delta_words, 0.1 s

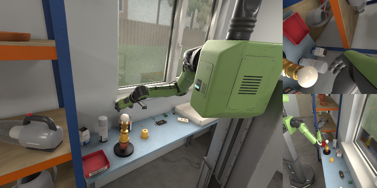R -80 450 855, -4 69 72, -95 19 -24, 69, tips 15 5 124, 21 89 125, 4 89 125, -12 90 122. Base. Camera 812, 3 36 93, 100 -7 0

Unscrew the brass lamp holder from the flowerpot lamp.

R left 1 down 24 near 3 tipnear 1 ccw 4 open 1t500500500i500500500m500500500r500500500 B500500500
